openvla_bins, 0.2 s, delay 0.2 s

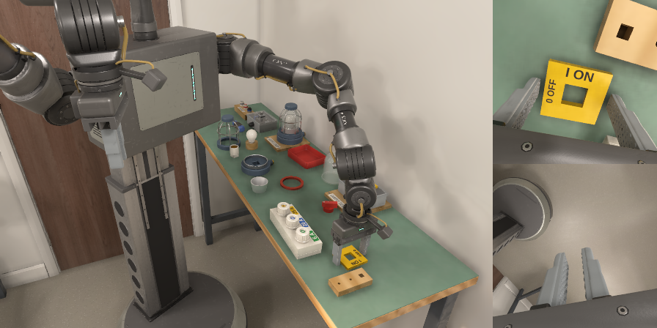R -212 -12 617, 2 86 50, 12 50 -86, 17. L 279 245 1006, 2 87 50, -90 23 -37, 78. Base. Camera 1585, -2 -87 -50

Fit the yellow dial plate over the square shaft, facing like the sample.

128 128 128 128 128 128 41 128 126 127 128 128 128 138 128 128 128
